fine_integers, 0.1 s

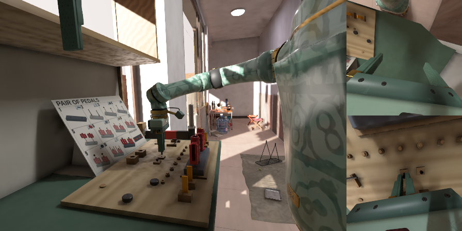R 521 -278 857, 0 0 -100, -5 100 0, 8. L 460 268 1141, 0 0 -100, 0 100 0, 110. Base. Camera 299 397 1078, 24 -96 -13, -97 -24 -5
52073,-27794,85699,850,-31398,-5,815,46011,26817,114121,14,-31411,8,11000,0,0,0

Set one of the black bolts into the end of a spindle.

50999,-28096,87744,6556,-30712,-5,739,45999,26810,114128,14,-31419,7,11000,0,0,-2
